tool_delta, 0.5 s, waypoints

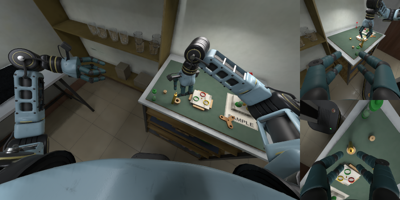R 161 417 324, 0 100 0, -24 0 97, 30, tips 19 -23 131, 19 23 131, -19 23 131, -19 -23 131. L -213 304 349, 88 41 25, 30 -5 -95, 39, tips 19 28 131, 19 -27 131, -19 -27 131, -19 27 131. Base. Camera 553, 0 84 54, 100 0 0

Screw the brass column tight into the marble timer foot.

R500502563500501500501t500500500i500500500m500500500r500500500 L500500500500500500499t500500500i500501500m500501500r500499500 B500500500
